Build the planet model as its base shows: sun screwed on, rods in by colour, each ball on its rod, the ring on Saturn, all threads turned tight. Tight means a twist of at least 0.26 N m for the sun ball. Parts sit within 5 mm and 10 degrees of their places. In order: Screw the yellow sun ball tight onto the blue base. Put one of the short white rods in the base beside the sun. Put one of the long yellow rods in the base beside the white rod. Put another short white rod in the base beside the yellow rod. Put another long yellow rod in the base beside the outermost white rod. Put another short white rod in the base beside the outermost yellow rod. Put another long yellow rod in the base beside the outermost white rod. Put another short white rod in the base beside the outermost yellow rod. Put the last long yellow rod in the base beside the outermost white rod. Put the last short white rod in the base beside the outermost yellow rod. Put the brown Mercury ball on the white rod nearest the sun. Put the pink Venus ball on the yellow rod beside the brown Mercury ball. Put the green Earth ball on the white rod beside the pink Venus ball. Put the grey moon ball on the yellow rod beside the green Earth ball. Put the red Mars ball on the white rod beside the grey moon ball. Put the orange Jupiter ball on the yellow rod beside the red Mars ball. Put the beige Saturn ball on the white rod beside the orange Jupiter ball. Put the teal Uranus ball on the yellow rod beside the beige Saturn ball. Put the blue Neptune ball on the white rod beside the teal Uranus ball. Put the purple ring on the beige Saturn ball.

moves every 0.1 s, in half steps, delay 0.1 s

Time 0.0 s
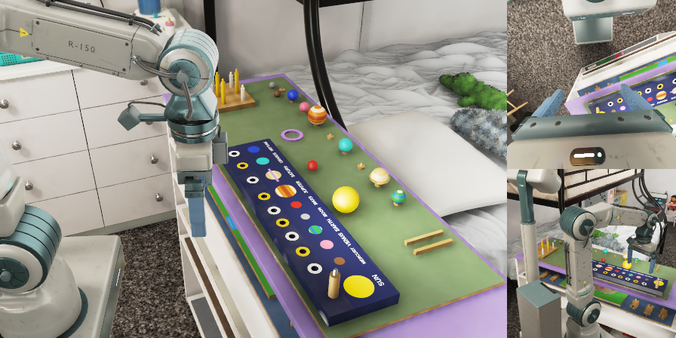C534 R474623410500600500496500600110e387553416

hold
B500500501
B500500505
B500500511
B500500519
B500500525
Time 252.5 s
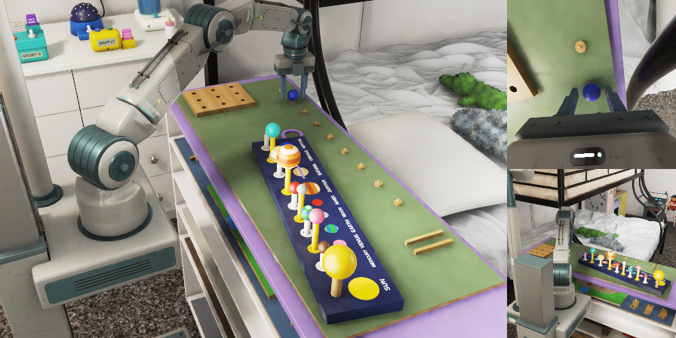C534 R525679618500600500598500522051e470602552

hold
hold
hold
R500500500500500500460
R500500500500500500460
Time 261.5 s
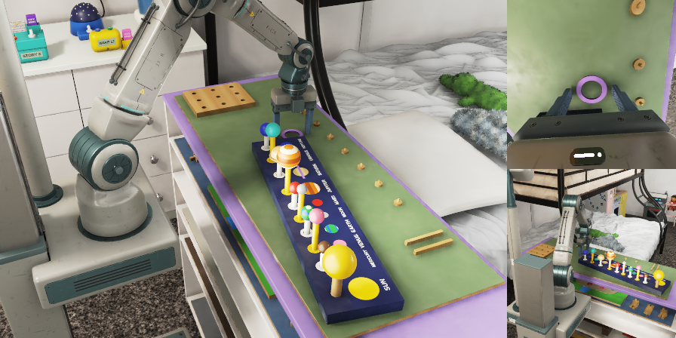C534 R522682566500600500598500522076e462573525

R500502500
hold
R500500500500500500496
hold
R500500500500500500496
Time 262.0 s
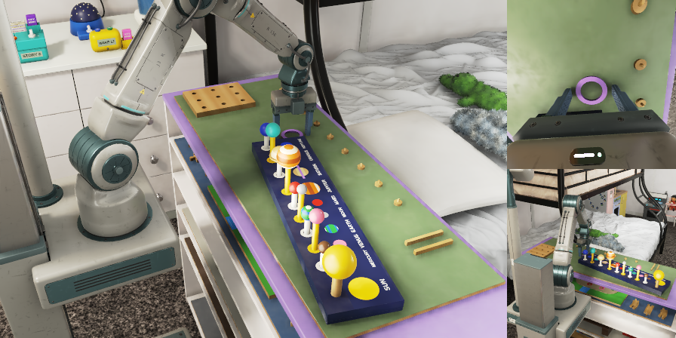C534 R522683566500600500598500522074e463573525

R500500500500500500496
R500500500500500500496
R499500498500500500496
R499500498500500500496
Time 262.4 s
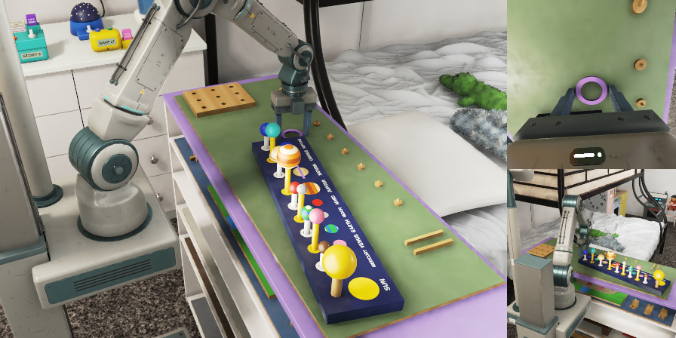C534 R522683566500600500598500522066e463574525

R500500500500500500496
R500500500500500500496
R500500500500500500496
hold
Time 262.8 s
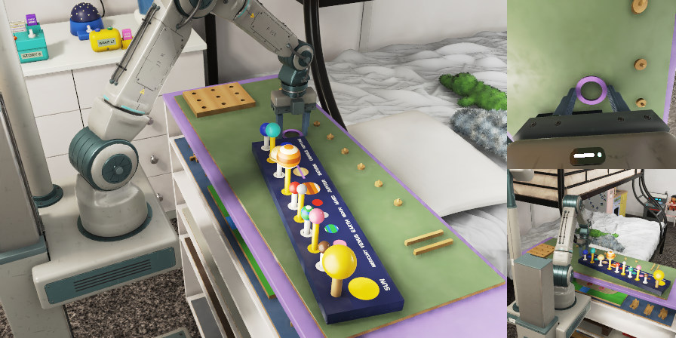C534 R522683566500600500598500522059e463573525

R500500500500500500496
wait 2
R500490500
R499476498
R499454496
R498434487
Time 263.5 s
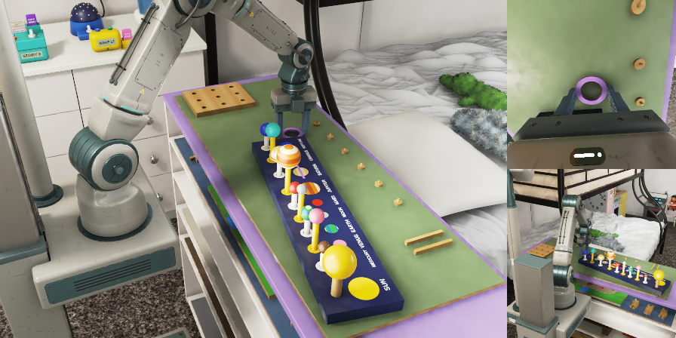C534 R521681566500600500598500522058e462573524

R494418473
R490410456
R489414440
R486424428
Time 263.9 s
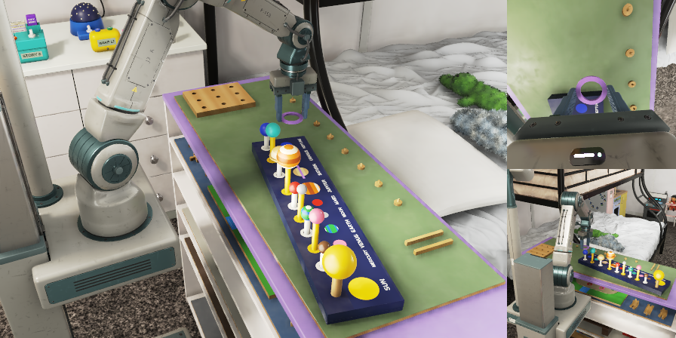C534 R520665561500600500598500522058e455566517

R484434417
R482442411
R480450405
R481458402
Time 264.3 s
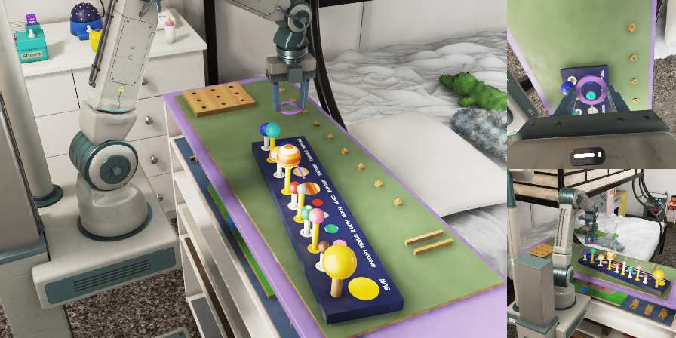C534 R517650544500600500598499522058e445559506

R479466399
R479478399
R482498407
R485518419
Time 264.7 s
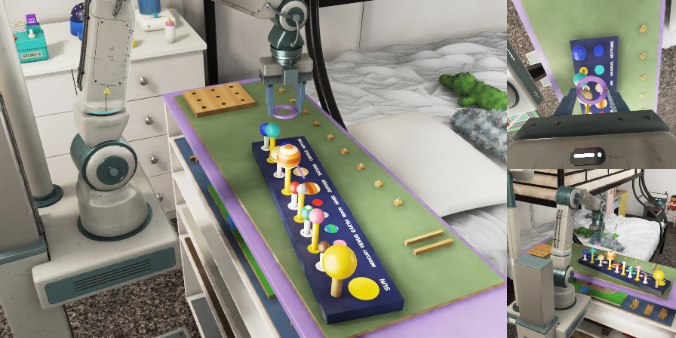C534 R512643524500600500598500522058e435555496

R489542443
R494556466
R497550485
R499532496
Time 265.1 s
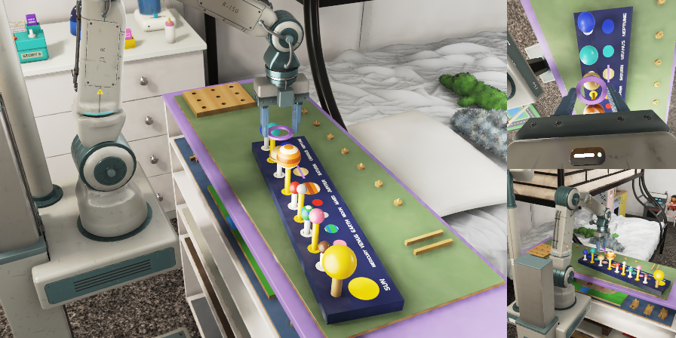C534 R510651511500600500598500522058e433554493

R498514501
hold
hold
R500500500
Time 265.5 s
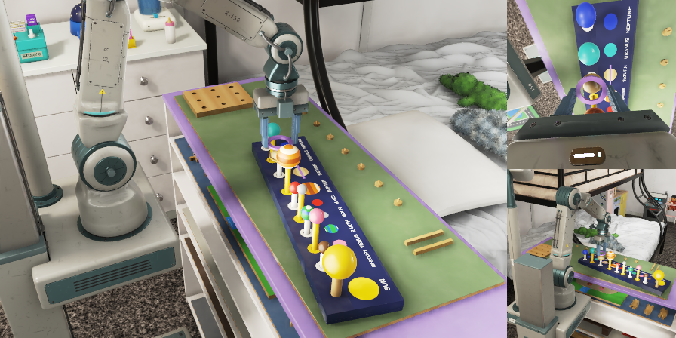C534 R510655510500600500598500522058e434555494

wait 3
R500506500
R503514501
R503524501
R502530499
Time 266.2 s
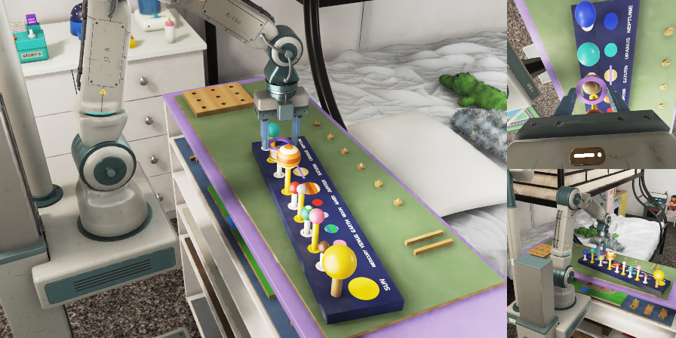C534 R510656510500600500598500522058e435555494

R500528500
R500520500
R500516500
R500512500
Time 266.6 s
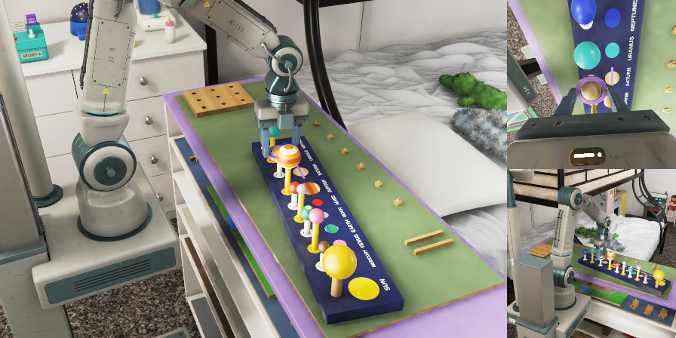C534 R510662510500600500598500522058e438555495

R500508500
hold
hold
R500504500500500500490
R500500500
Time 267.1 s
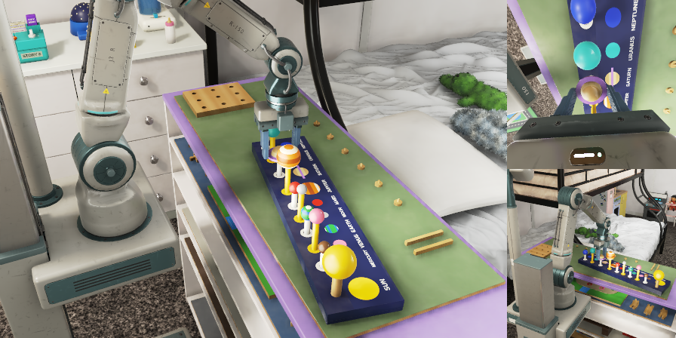C534 R510663510500600500598500522058e439556496

hold
R500500500500500500519
hold
hold
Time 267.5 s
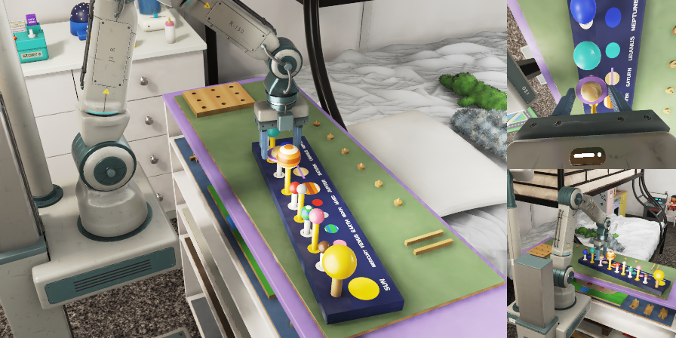C534 R510663510500600500598500522063e438556495

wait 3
R500490500
R500478500
R500456500
R498438501
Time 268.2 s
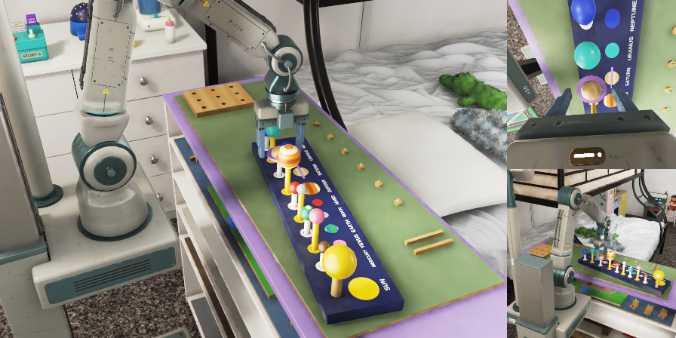C534 R510661510500600500598500522077e437555495

R495418503
R484410508
R463416517
R444432527
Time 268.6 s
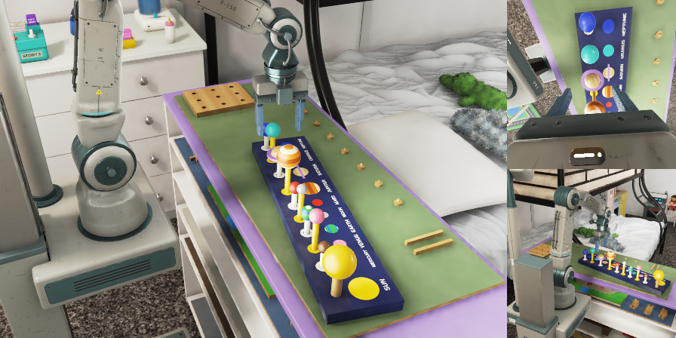C534 R509645511500600500598500522077e429554491

R434452531
R438470529
R457484521
R473490513
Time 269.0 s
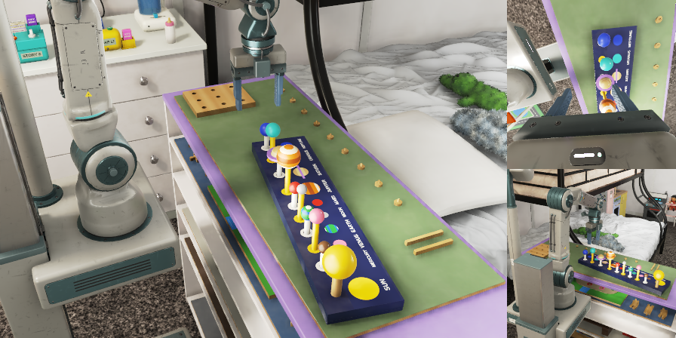C534 R496634517501600500598499522077e417553486

R487496506
hold
hold
hold
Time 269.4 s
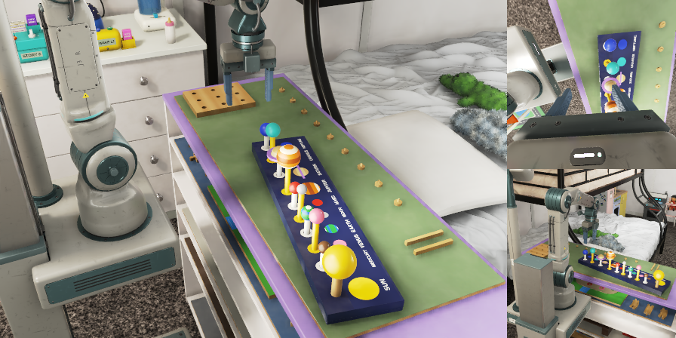C534 R492633519500600500598500522077e414553485

hold
hold
hold
hold
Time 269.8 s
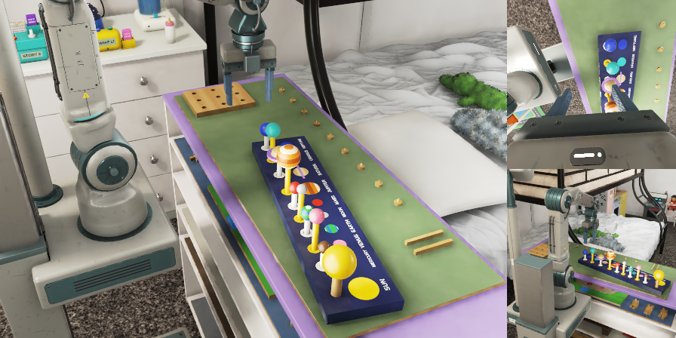C534 R493633519500600500598500522077e415553485

hold
hold
hold
hold
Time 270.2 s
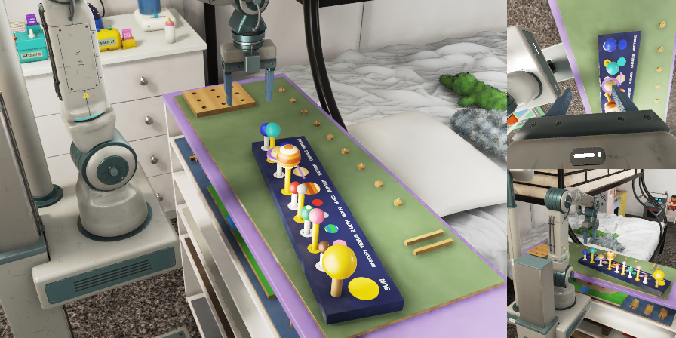C534 R493633519500600500598500522077e415553485

done
